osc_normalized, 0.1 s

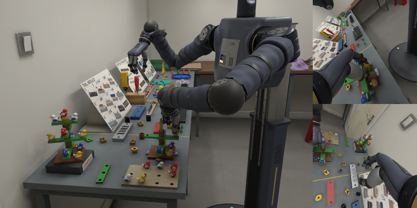R 420 -301 1131, 0 0 -100, 88 47 0, 38, tips 15 20 124, 24 73 125, 6 73 126, -10 41 66, -21 39 60. L 346 -20 906, -4 -2 -100, 43 90 -3, 14, tips 16 -33 124, 24 -63 125, 6 -61 125, -10 -43 56, -22 -42 50. Base. Camera 717 947 1374, -28 -91 -31, -95 30 -3

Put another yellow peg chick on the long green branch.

[0.000, 0.000, 0.000, 0.000, 0.000, 0.000, 0.21, 0.000, 0.000, 0.000, 0.000, 0.000, 0.000, 0.000, 0.000, 0.000, 0.000, 0.000, 0.000, 0.000, 0.000, 0.000, 0.000, 0.001, -0.013, 0.000, 0.000, 0.000, 0.99, 0.000, 0.000, 0.000, 0.000, 0.000, 0.000, 0.000, 0.000, 0.000, 0.000, 0.000, 0.000, 0.000, 0.000, 0.000, 0.000, 0.000, 0.000]
